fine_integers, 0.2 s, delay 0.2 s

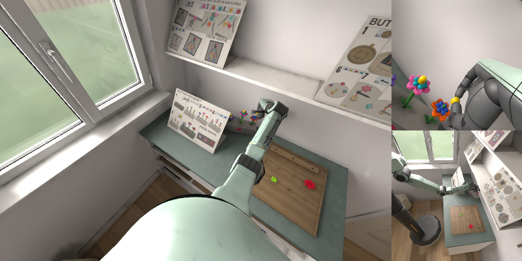R 794 -413 1009, 26 -6 -96, 94 -23 27, 3, tips 22 39 129, 24 68 131, 8 54 76, -13 52 67. Base. Camera 107 0 1657, 64 0 -77, 0 -100 0
79437,-41336,100931,22945,18098,2514,302,2179,3919,12851,2445,6844,13050,817,5417,7574,-1340,5195,6743,0,0,0

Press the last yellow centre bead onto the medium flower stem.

80999,-41191,101365,22937,17840,2515,0,2252,4475,12601,2540,6326,12806,820,5379,7605,-1339,5203,6745,2,0,0
